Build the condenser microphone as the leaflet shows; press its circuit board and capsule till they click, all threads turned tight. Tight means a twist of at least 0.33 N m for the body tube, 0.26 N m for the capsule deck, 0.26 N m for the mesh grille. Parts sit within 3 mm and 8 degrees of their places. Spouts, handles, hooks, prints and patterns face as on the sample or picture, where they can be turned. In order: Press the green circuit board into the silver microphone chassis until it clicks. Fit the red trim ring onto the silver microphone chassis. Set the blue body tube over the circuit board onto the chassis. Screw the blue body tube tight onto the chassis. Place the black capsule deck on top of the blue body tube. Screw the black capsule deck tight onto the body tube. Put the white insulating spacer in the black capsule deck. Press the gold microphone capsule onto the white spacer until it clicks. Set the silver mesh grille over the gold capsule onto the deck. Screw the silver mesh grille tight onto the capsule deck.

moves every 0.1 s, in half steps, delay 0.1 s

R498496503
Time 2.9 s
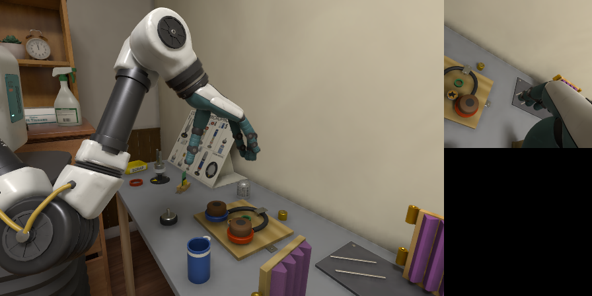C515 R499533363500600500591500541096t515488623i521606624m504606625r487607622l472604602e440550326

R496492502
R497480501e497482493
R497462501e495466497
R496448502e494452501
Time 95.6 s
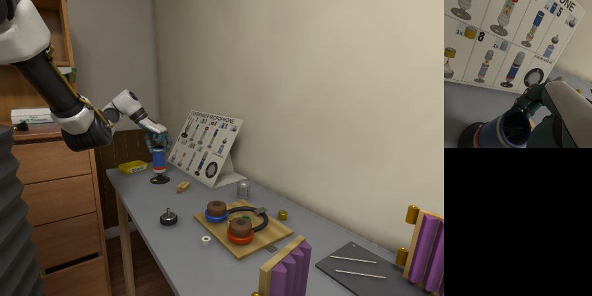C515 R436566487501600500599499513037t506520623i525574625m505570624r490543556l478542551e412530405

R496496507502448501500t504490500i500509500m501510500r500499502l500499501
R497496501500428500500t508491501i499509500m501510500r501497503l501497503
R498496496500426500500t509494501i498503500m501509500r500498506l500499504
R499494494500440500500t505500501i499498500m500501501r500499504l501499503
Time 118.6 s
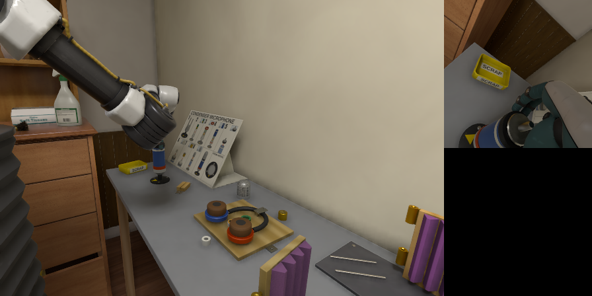C515 R435560488502600500440501580053t515513625i524580626m506581625r490540566l479540559e457521391

R497494501501414503500
R496496499502428501500
R497496498500448500500
R498496496500472500500
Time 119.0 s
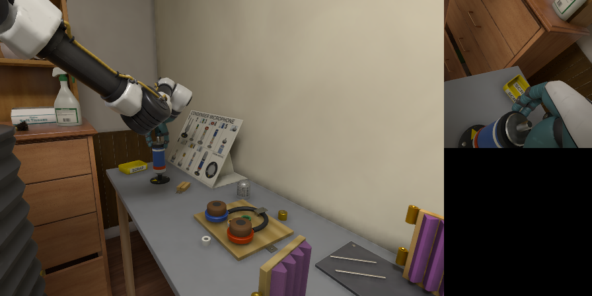C515 R435560489500600500406500534053t515513625i524580626m506581625r490540566l479540559e449515404

hold
hold
hold
hold
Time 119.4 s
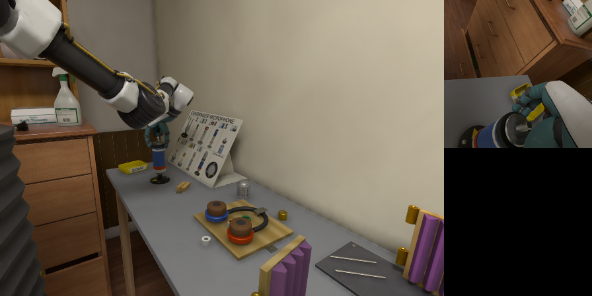C515 R435560489500600500402500522053t515513625i524580626m506581625r490540566l479540559e446514408

R499496497500504500500t500505500i500495500m500495500
R499496497500510500500
R499496497501528498500t500505500i500495500m500495500
R498496496501546498500t500501500i500499500m500499500
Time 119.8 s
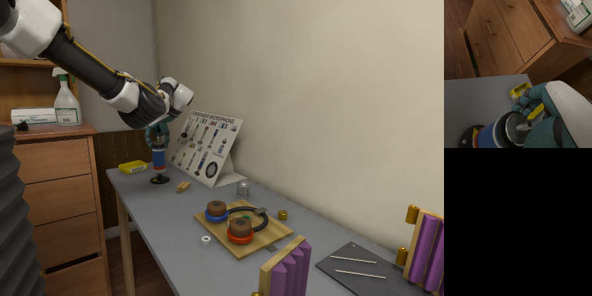C515 R435560489500600500403500524049t515514625i524578626m506578625r490540566l479540559e447514407

R499496494500566500500t501506499i499497499m500498499r500500499
R498496496500580500500t502512498i499494499m500496499r500500497l500500497
R499496497500590500500t502515498i499493499m500493498
R497496498502592501500i499492499r500500497
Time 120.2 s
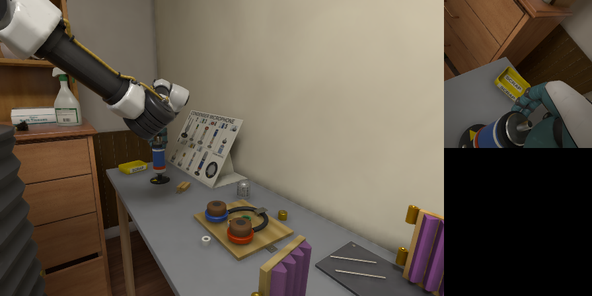C515 R435560489501600500422501562046t514516624i524577625m506577625r490540565l479540559e455518396

R497496498502592501500t502514498i499491499m500492498r500500497l501501498
R497496498500598500500r500500497l501501498
R498496499500602500500r500500497l501501498
R498496499500608500500r500500497l500500498
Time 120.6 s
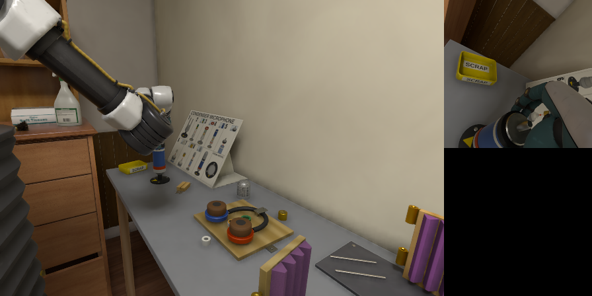C515 R435560488500600500476500597045t514517624i524576625m506577625r490540561l479540555e454526387

R498496499501614498500
R498496499499616497500r500501497l500500498
R497496498498616499500
R498496499498616499500
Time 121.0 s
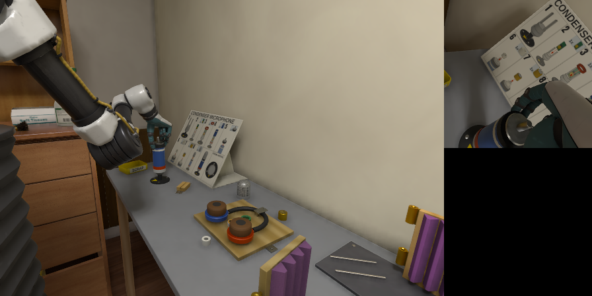C515 R435560489500600501550500587045t515516624i524576625m507576625r491540559l479541553e433535390

R498496499498616499500t502515498r499501499l500501499
R497494498498618499500
R497494498498614499500
R497494498498606499500i499493499r500502499
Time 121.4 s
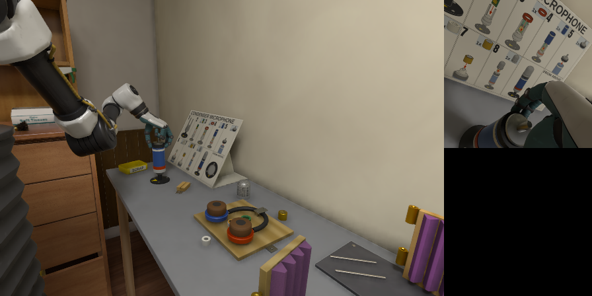C515 R435560489499600501597500523045t514516624i524575625m507576625r490541557l479541552e415531404

R497494498498592499500
R497494498498572499500
R497494498499550502500t505516498
R498494496499528502500
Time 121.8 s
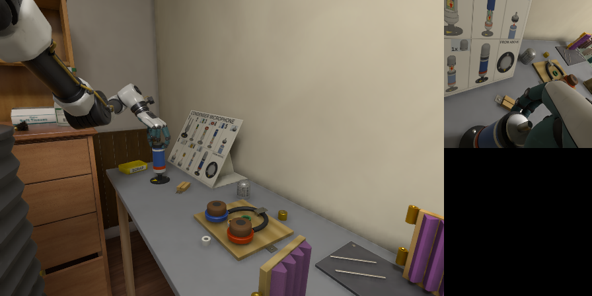C515 R435560489501600501592499461045t513516624i524576626m506576625r490543556l478542551e407516418

hold
hold
Rt504515498
R497494498499496502500t502507499i499496499m500497499
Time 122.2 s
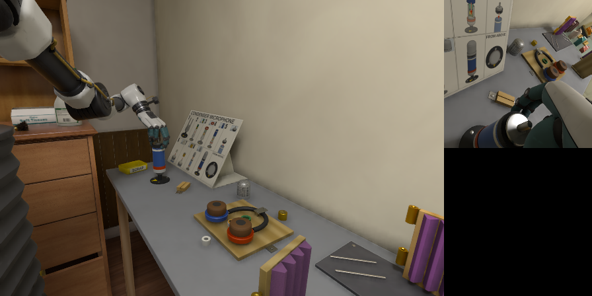C515 R435560489501600501586500450045t514516624i524576626m506576625r490543556l478542551e406512421

R497496498499490502500t500499500i500501500m500501500
R497496498499474502500t500497500i500502500m500502500
R497496498497454501500t500496500i500504500m500504500
R498496496498430499500
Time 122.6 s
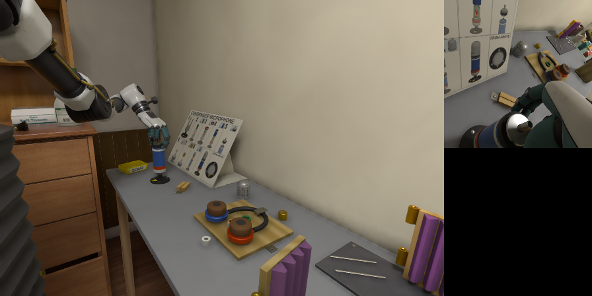C515 R435560489500600501590500457048t515515624i524577626m506578625r490543556l478542551e407515419

R498496496500408500500
R499496494500394500500i500502500r500498504l500499501
R498496496500390500500i500501500r500499503l500498505
R499496497500384500500r500498507l500499504
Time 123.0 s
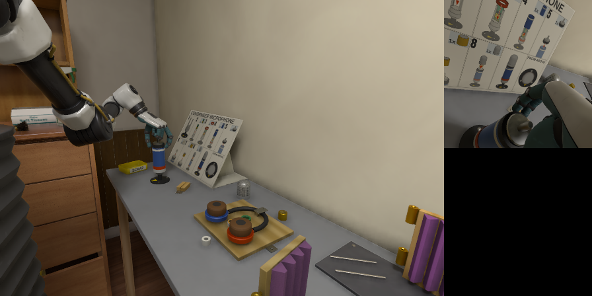C515 R435560489500600500600500505054t514512624i524580625m506581625r490543556l478542551e413529406

R498496499500382500500t501501500l500499503
R498496499500384500500r500500504l500500502
R498496499499384502500r500500502
R498496499499384502500r500500502l500500502
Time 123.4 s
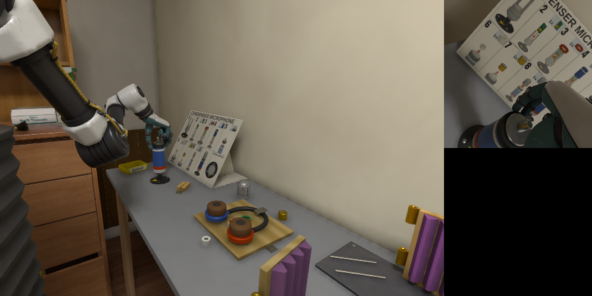C515 R435560489501600500558500582054t515512624i524581625m506581625r490541563l478540556e430536392

R497496498501384503500
R497496498501392503500r500500502l501500502
R498494499501400503500
R500496500499404502500
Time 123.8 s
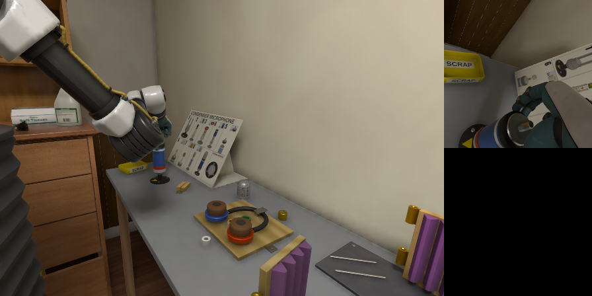C515 R435560488501600500482500598054t515512624i524581625m506581625r490541565l478540558e452527387

R500496500499408502500l500499501
R500494500499408502500
R500494500499408502500
R498494499499412502500
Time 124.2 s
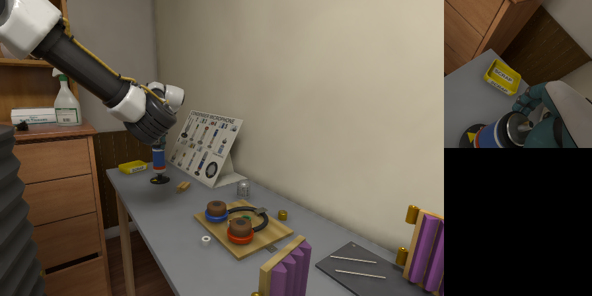C515 R435560488501600500431501572054t515512624i524581625m506581625r490541566l479539559e456519395

R497496498499426502500
R497496498500448500500
R498496496501474498500
R501494496501492498500
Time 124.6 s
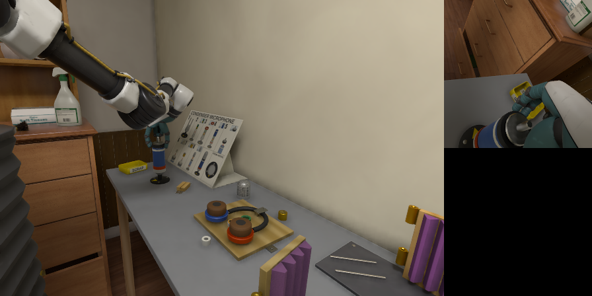C515 R435560489500600500402500521054t515513624i524581625m506581625r490541566l478539560e446513409

hold
hold
Rt500501500i500499500m500499500
R497498498500504500500t500505500i500495500m500495500
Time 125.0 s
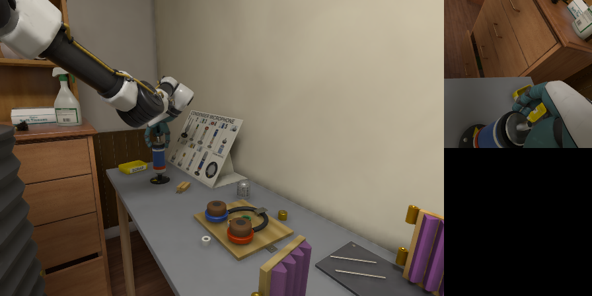C515 R435560489500600500401500517054t515512624i524581625m506581625r490541566l478539560e445513410

R497496498500510500500
R499496497500526500500t500505500i500495500m500495500
R499496497500546500500t500499500i500495500m500495500
R499496494500566500500t501505500i499498500m500498500r500500499
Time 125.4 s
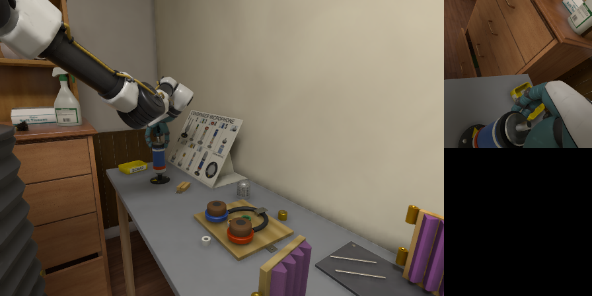C515 R435560489500600500403500526047t515515625i524577626m506577625r490541566l478539560e447514407

R499496494501582498500t501511499i499496499m500496499r500500497l501501498
R501496496503590499500t502517498i499494499m500494498
R499498497502594501500t502514498r500500497l501500497
R497496498502594501500t502515498i499491499m500491498r500500497l501500497
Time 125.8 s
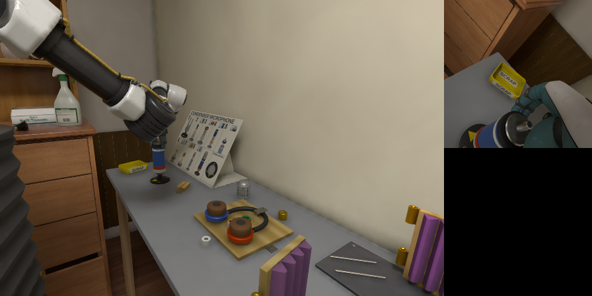C515 R435560489501600500430501571045t515517625i524577625m506577626r490541564l479540558e456519394

R496496499501598498500r500500497
R497496498501602498500r500500497l500500498
R498496499500608500500r500500497l500500498
R498496499500612500500
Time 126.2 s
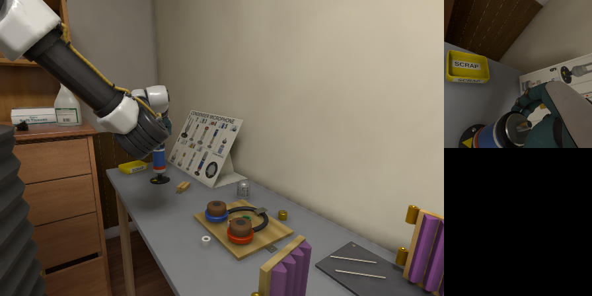C515 R435560489500600500490500600045t515517625i524576626m506577626r490540561l479540555e451528387

R498496499501616498500r500501497l500501498
R497496498499618497500
R497496498498618499500
R498496499498616499500r499501499l500501499
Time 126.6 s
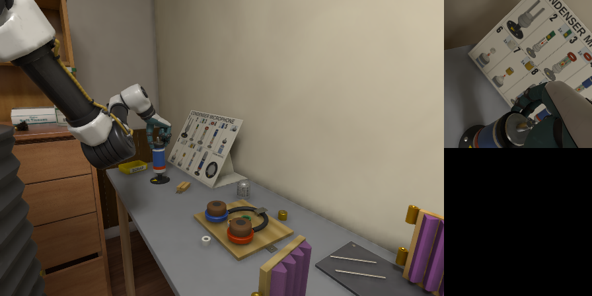C515 R435560489499600500564500577045t515516625i524576626m506576626r491541558l479540553e429536392

R498496499499616497500
R497496498499616497500
R497496498498608499500t503516497r500501499l500501499
R497496498498596499500
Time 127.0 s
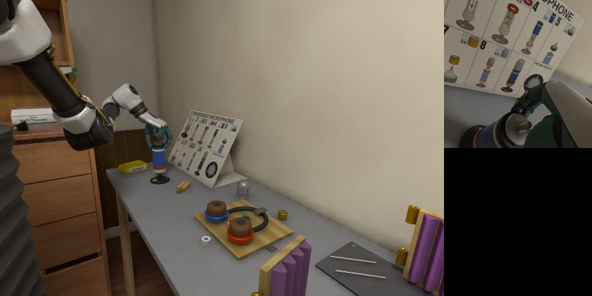C515 R435560489500600501599500517045t514516625i524576626m506576626r490542557l478541552e412528407

R497494498498576499500
R497494498500554500500
R498494496499530502500
hold
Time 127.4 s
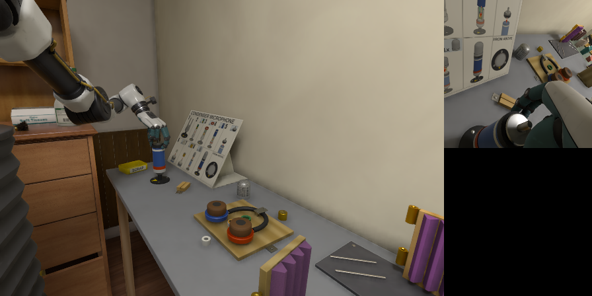C515 R435560489501600500589499454045t514516624i524576626m506576626r490543556l478542551e407514419

hold
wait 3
R497494498
hold
hold
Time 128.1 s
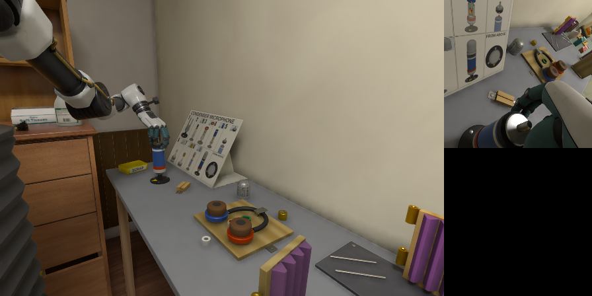C515 R435560488500600500586500450045t515516624i524576626m506576626r490543556l478542551e406512421

R497494498500496500500t501508499i500496499m500496499
R497494498500490500500t500499500i500499500m500499500
R497494498500474500500t500498500i500502500m500502500
R498496499500456500500t500495500i500504500m500504500
R499498497500430500500
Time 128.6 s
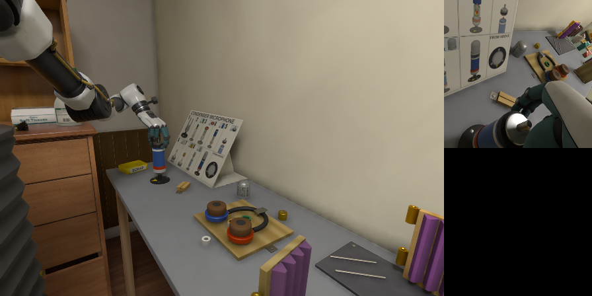C515 R435560489500600500589500454047t515516624i524577626m506577626r490543556l478542551e407515419

R499498497500410500500t500497500
R499498494500396500500i500501500m500501500r500500501l500500501
R501496496500390500500r500500503l501498503
R501496496500388500500t500501500r500499503l501497504
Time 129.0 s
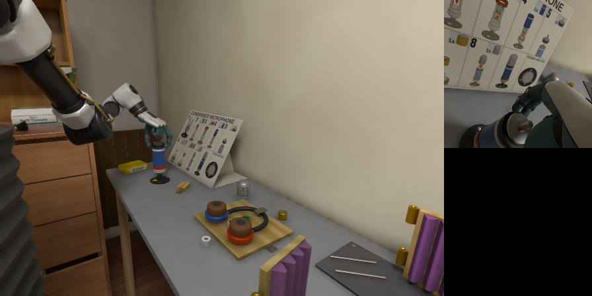C515 R435560489500600500600500504055t515512624i524581626m506581626r490543556l478542551e412529406

R499496497502386501500r500498507l500499504
R498496499502386501500m500500499l500499502
R498496499500386500500r500500504l500500502
R498496499500386500500r500500502
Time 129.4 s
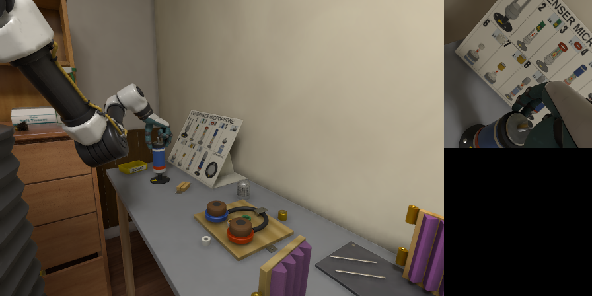C515 R435560489500600500560500580054t515512624i524581626m506581626r490540563l478540556e429536392

R498496496499386502500r500500502l500500502
R499496497501394503500
R498496499501398503500l500500502
R500496500499402502500
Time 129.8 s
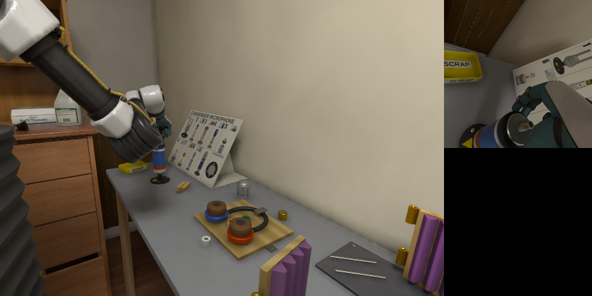C515 R435560488501600500486500599054t515512624i524581626m506581625r490541565l478540558e451528387

R500494500499406502500l501500501
R500496500499410502500
R500496500499412502500
R498496499499416502500
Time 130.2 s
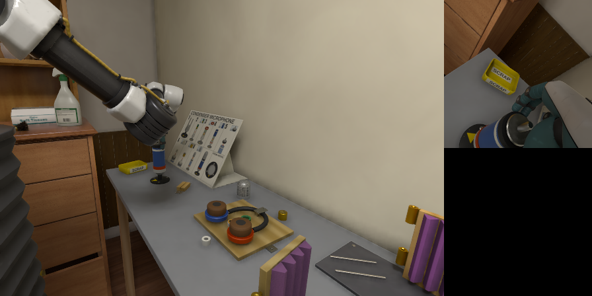C515 R435560488501600500428501569054t515512624i524581626m506581625r490541566l479540559e456519394

R497494498501430503500
R497494498500450500500
R498496496500476500500
R499496497500492500500
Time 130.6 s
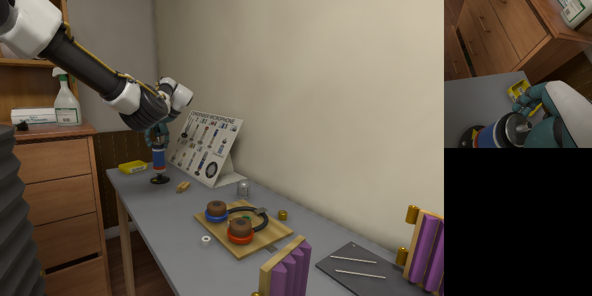C515 R435560489500600500404500527054t515512624i524581626m506581625r490541566l479540559e448514407

R501496496
hold
Rt500502500i500498500m500498500
R498496499501504498500t500505500i500495500m500495500
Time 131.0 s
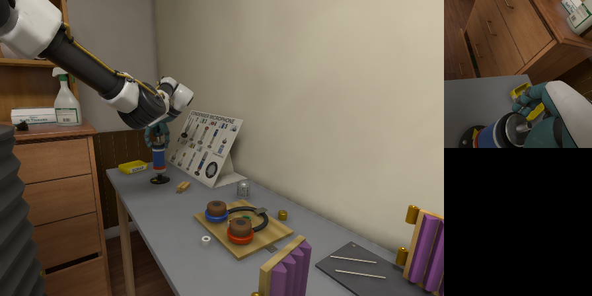C515 R435560489500600500403500523054t515512624i524581626m506581625r490541566l479540559e447514408

R498496499501508498500
R499496497500522500500t499500500i500495500m500495500
R498496496500538500500t500499500i500494500m500496501
R499496494500560500500i499499500m500499500
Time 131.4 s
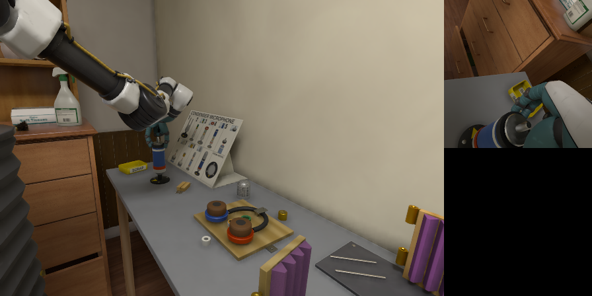C515 R435560489500600500404500527048t515514625i524577626m506577625r490541566l479540559e448515406

R501496496500578500500t501507499i499498499
R501498496500586500500t501513499i499496499m500497499r500500497l500500498
R499498497501590498500t501516498i499492499m500493498
R498496499503592499500t501513498i499491499m500492498r500500497l501500497
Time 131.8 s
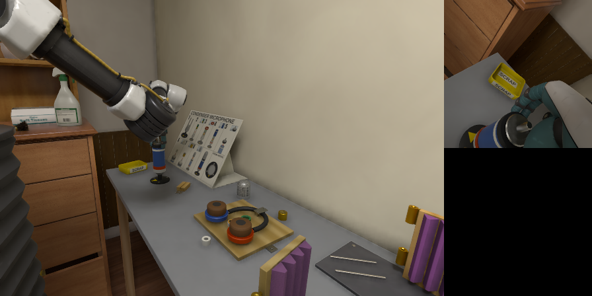C515 R435560489500600499425501566047t515515624i524576625m506577625r490541566l479540559e456519394

R497496498502596501500t501513498i499490498m500491498r500500497
R498496499500602500500r500500497l501501498
R498496499500608500500t502513498r500500497l500500498
R498496499501612498500r500500497l500500498
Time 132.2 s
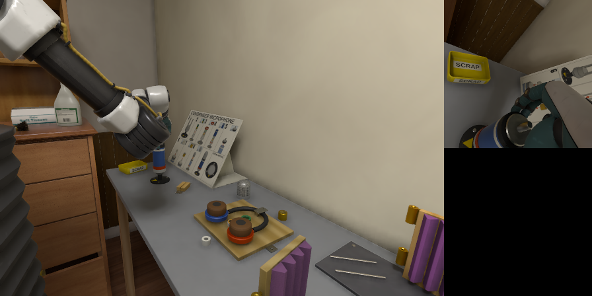C515 R435560488500600500480500598045t514517624i524576625m507577625r490540562l479540556e451528387

R499496497501614498500
R498496496498616499500t502514498r500501497l500501498
R498496496498616499500
R497496498498616499500
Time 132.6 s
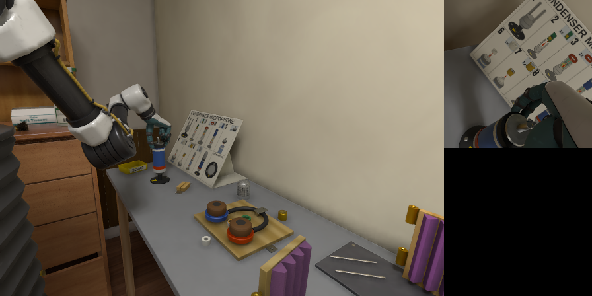C515 R435560489499600500562500578045t515516624i524575625m507576625r490541558l479540553e429536392

R497496498498614499500r499501499l500501499
R497496498498614499500
R497494498498608499500
R497494498498598499500t503514498r500501499l500500499
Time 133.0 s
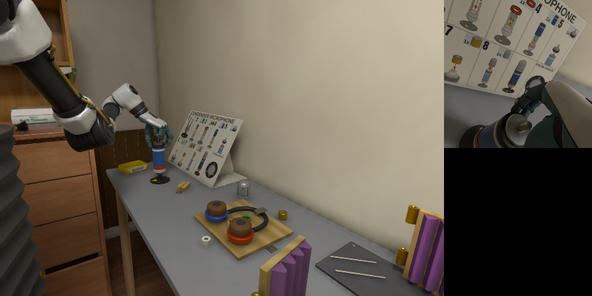C515 R435560489500600501600500510045t514516624i524575625m507576625r490542557l478542552e412528407

R496494495500578500500
R496494495500558500500
R495494497499534502500
hold
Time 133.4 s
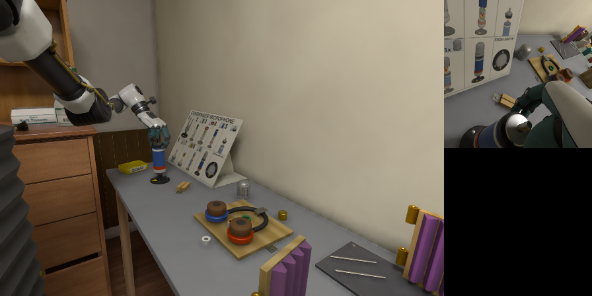C515 R435560489501600501591500459045t515516624i524575625m507576625r490542556l478542551e407515419

hold
hold
R497496498500496500500t501509499i499494500m500495499
R497496498500490500500t500501500i500499500m500499500
